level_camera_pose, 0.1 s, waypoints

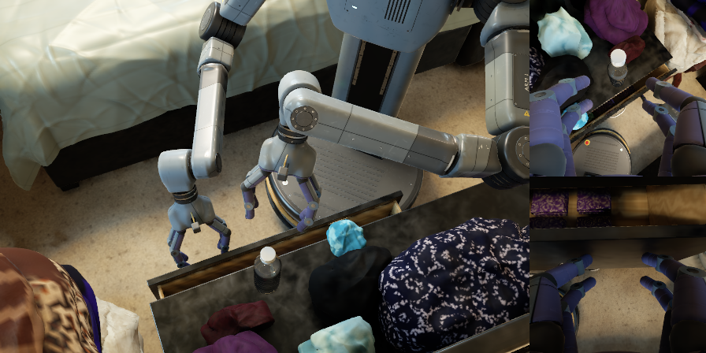R -144 1388 475, 19 82 -53, -94 -1 -35, 78, tips 22 -49 176, 22 48 175, -22 49 176, -22 -49 176. L 38 1084 464, -14 83 -54, -97 0 24, 89, tips 22 54 176, 22 -54 176, -22 -54 176, -22 54 176. Camera 1548, 1 89 45, 100 -1 0
R464847369519582447406499465078t500500500i500500500m500500500r500500500 L509771366486583446403500524089t500500500i500500500m500500500r500500500

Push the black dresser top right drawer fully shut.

R468847359520582446407499464083t501500500i500505502m500501500 L509771366486584447403500525089
